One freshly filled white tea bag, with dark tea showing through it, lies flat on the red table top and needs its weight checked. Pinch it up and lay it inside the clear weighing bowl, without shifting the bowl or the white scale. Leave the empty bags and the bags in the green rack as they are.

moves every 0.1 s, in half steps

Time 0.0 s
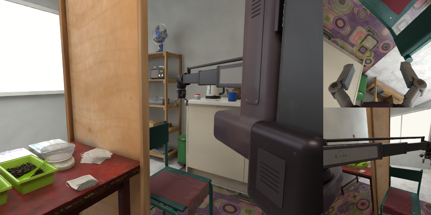C507 R540540600500600500401500485070e545492576

R500502500
R496502486506500502500
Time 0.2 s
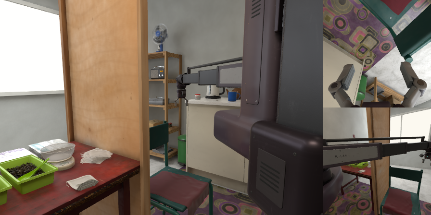C507 R540540600500600500401500485070e545492576

R489502463513502506500
R483500435521504509500
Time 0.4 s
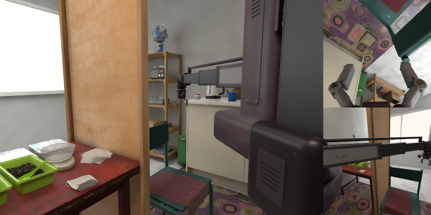C507 R538540595497600507401498486070e545492570

R476496414526504513500
R475494403527504514500
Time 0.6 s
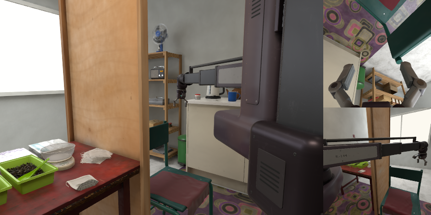C507 R536539585492598517401494488070e546492557

R476492399523506513500
R476494399517506514500
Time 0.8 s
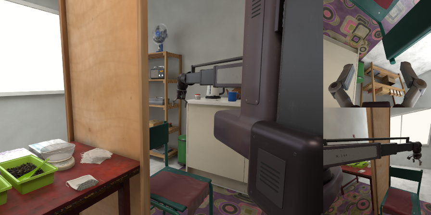C507 R533538574488596525401491489070e546492541

R477494400514504511500
R478496399510504510500
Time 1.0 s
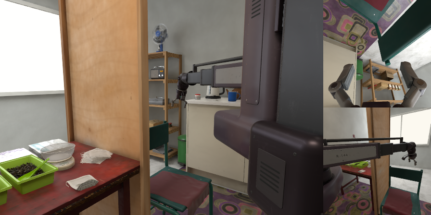C507 R530537562485594530401487490070e546492527

R480498397505504509500
R478500399502504507500
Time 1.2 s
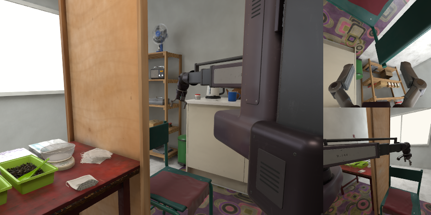C507 R528537551482593532402484492070e546492515

R478502399499504504500
R480504397495504503500
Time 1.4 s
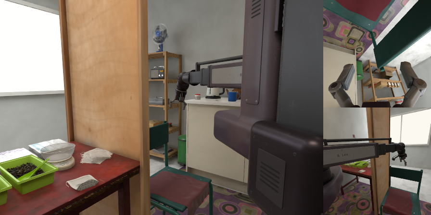C507 R526537540481593532402483494070e545492504

R481506398493504502500
R481508398490504500500
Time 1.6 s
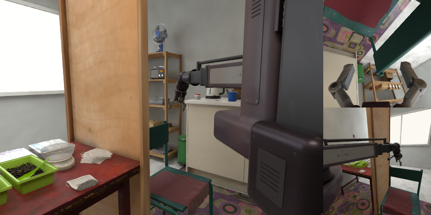C507 R524537528482594529402482496070e544492494

R480510397487504497500
R480510397485504496500
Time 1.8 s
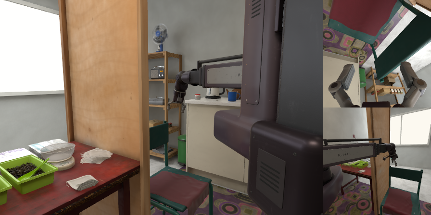C507 R522538517483595525401483498070e542492485

R480510397484504495500
R480512397481504492500
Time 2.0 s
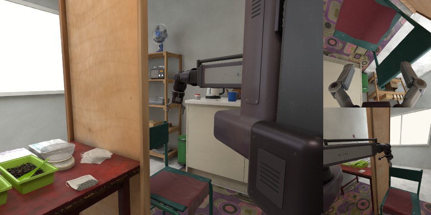C507 R520539508485597521401485500070e540492476

R480512397477506490500
R480510397477506487500
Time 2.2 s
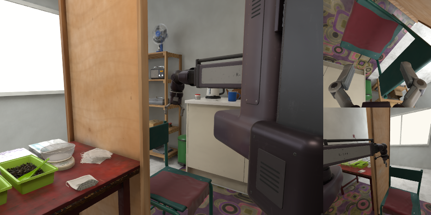C507 R517540494491599512401490504070e537492469

R480508397476506486500
R477506397474508484500
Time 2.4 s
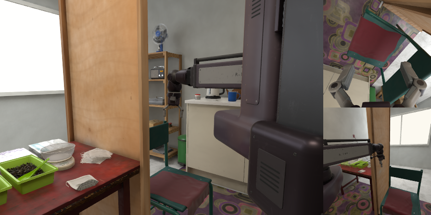C507 R516540485495600506400495507070e533492463

R473504399475508483500
R467500400475508483500
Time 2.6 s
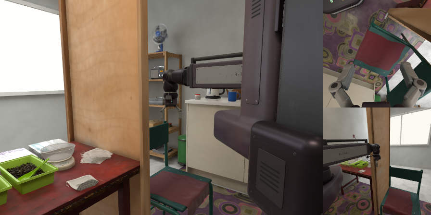C507 R512540471503600495401504511070e529492457

R463498402477510484500
R454498407483510489500
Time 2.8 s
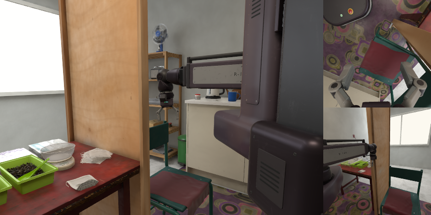C507 R508540460509599487402510514070e523492451

R444498410487512494500
R438500415492514501500
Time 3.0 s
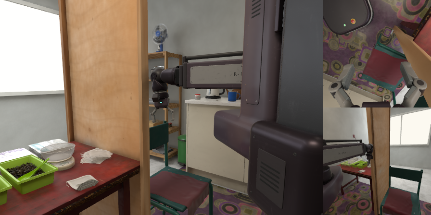C507 R503539453510598484402512517070e518492445

R430502421495516509500
R422504428500516516500
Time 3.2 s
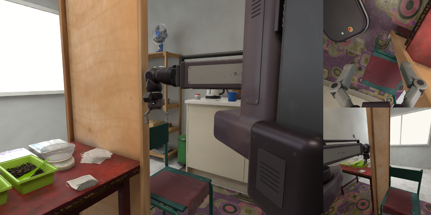C507 R494539442505598483403509524070e514492438

R416504436504516521500
R412502440506518525500
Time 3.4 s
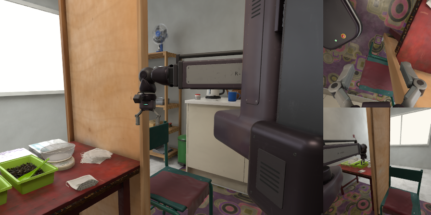C507 R485540435496599485405501530070e510492432

R410500449506520531500
R408496455505522532500
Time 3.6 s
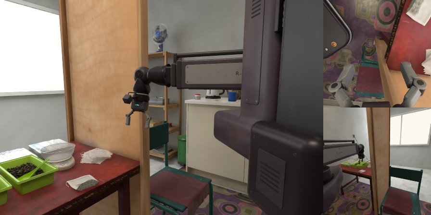C507 R477540430487598488407492535070e506492426

R404492460504522531500
R401490464500524528500
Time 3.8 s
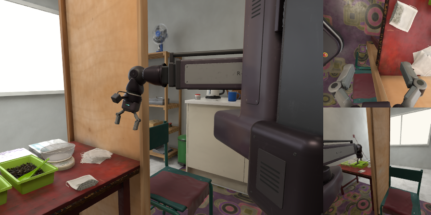C507 R465538424473596492413479545070e503492421

R398490467496526525500
R396492473489528517500
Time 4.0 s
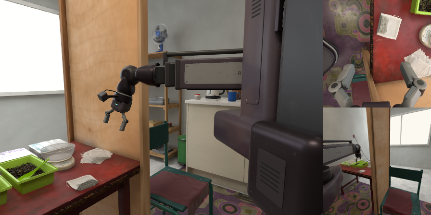C507 R454537421465593493420474554070e497492417

R394494479484530510500
R403498487482528503500
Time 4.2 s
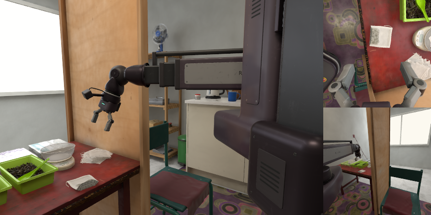C507 R442536419461592491427476564070e488492416

R421500491483522499500
R440502495487518497500
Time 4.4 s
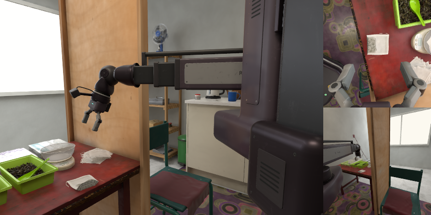C507 R435536418462592489432481571070e479492417

R457502496490514497500
R476502499493508499500
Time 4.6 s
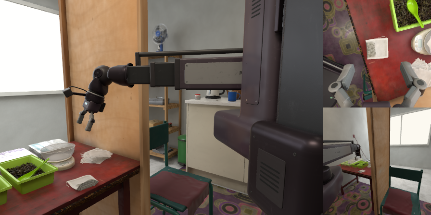C507 R430536417462592487436484575070e474492417

R490502500
hold
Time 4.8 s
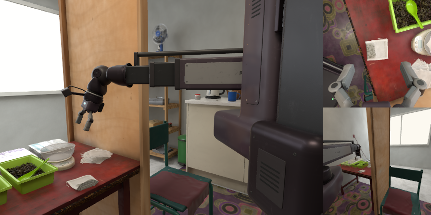C507 R430536417462592487436484575070e473492417

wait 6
R502504501
R502510501
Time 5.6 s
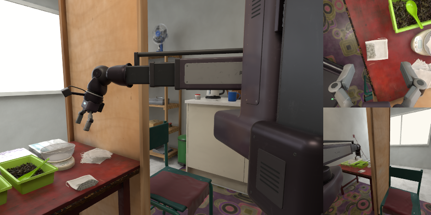C507 R430536418462591487436484575070e473492417

R500522500e499518502
R499534502e497532500
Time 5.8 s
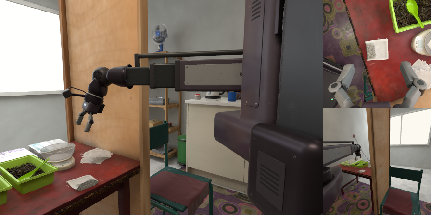C507 R430538418462591487436484575070e473494417

R499546502e497538500
R500554500e496544499
